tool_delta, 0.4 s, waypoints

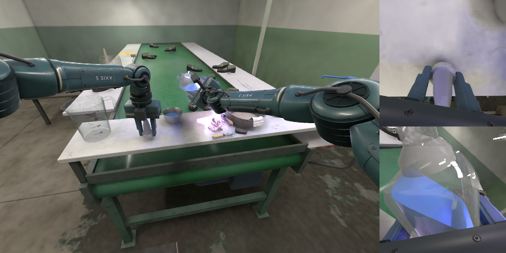R 29 245 657, -30 14 94, 57 -77 30, 82. L -155 348 481, 0 100 1, 100 0 -4, 38. Camera 375, 0 56 83, 100 0 0

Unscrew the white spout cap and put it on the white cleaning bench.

R501501499500500499494 L499500503500500500494
